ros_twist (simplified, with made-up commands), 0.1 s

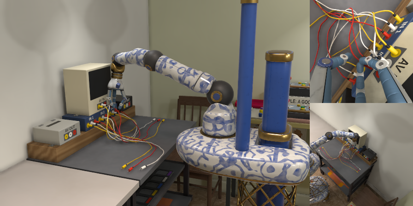R 664 -157 159, 6 21 -98, 99 10 8, 15, tips 0 -34 147, 6 -1 144, -6 0 144. Base. Camera -211 1329 608, 38 -89 -25, -92 -39 -2

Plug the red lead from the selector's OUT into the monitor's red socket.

twist: {linear: {x: 0.008, y: 0.000, z: -0.007}, angular: {x: 0.05, y: -0.19, z: -0.09}}
gripper: {position: 0.013}
thumb: {thumb_x: 0.000, thumb_y: 0.000, thumb_z: 0.000}
index: {index_x: 0.000, index_y: 0.000, index_z: 0.000}
middle: {middle_x: 0.000, middle_y: 0.000, middle_z: 0.000}
cmd_vel: {linear: {x: 0.000, y: 0.000}, angular: {z: 0.00}}
